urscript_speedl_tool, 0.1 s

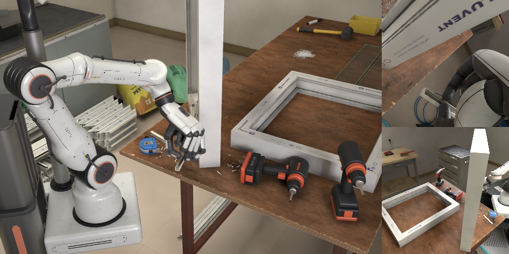R -40 875 1189, -17 94 -30, 94 7 -33, 0, tips 24 50 155, 26 79 157, 9 64 89, -15 61 79, -31 59 72. Camera 975, -1 53 85, 100 1 0

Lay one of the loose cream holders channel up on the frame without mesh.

speedl(in_tool([-0.025, 0.144, 0.054, -0.01, -0.13, -0.64]), a=5)
rq_move(254)
set_thumb([0.000, 0.000, 0.000])
set_index([0.000, 0.000, 0.000])
set_middle([0.000, 0.000, 0.000])
set_ring([0.000, 0.000, 0.000])
set_little([0.000, 0.000, 0.000])
